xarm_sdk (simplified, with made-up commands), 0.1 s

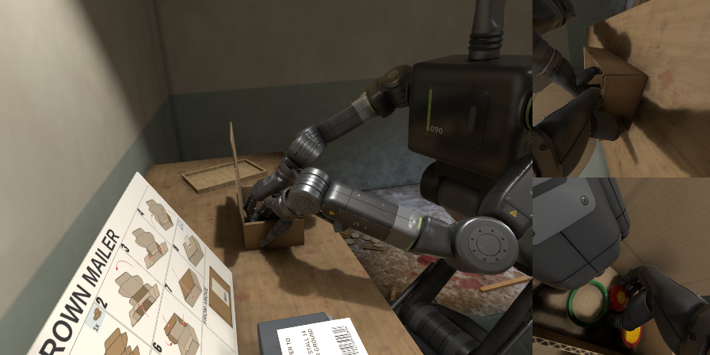R 495 -221 819, -7 -19 -98, 92 -39 1, 59, tips 16 10 125, 21 85 125, 4 83 125, -12 81 122, -27 82 109. L 555 -108 829, 58 -24 -78, 49 87 10, 3, tips 19 -43 123, 21 -61 124, 4 -59 124, -12 -56 120, -27 -60 109. Base. Camera 809 522 1277, -36 -85 -39, -91 42 -6
right.set_servo_cartesian([494.5, -221.4, 818.7, 179.6, 11.4, 67.2])
right.set_gripper_position(522)
right.move_thumb(15.6, 10.0, 124.5)
right.move_index(20.8, 85.3, 125.4)
right.move_middle(4.0, 82.7, 125.3)
right.move_ring(-12.3, 81.3, 121.7)
right.move_little(-27.0, 81.8, 109.0)
left.set_servo_cartesian([555.1, -107.6, 828.8, 172.6, 38.4, 146.0])
left.set_gripper_position(23)
left.move_thumb(19.3, -42.6, 122.8)
left.move_index(20.6, -61.3, 123.9)
left.move_middle(4.2, -59.0, 124.4)
left.move_ring(-11.9, -56.1, 120.4)
left.move_little(-27.4, -59.9, 109.0)
base.move(0.0, 0.0, 0.0)

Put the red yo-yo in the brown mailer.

right.set_servo_cartesian([494.7, -221.9, 822.0, 179.9, 11.5, 67.3])
right.set_gripper_position(547)
right.move_thumb(14.7, 10.7, 124.5)
right.move_index(20.8, 87.6, 125.3)
right.move_middle(3.9, 86.2, 124.8)
right.move_ring(-12.3, 83.2, 121.6)
right.move_little(-27.0, 85.1, 109.1)
left.set_servo_cartesian([554.7, -107.6, 826.7, 172.7, 38.4, 145.8])
left.set_gripper_position(0)
left.move_thumb(19.0, -68.3, 109.8)
left.move_index(19.9, -42.1, 115.8)
left.move_middle(4.8, -52.7, 121.6)
left.move_ring(-11.0, -54.3, 119.5)
left.move_little(-27.4, -58.9, 108.9)
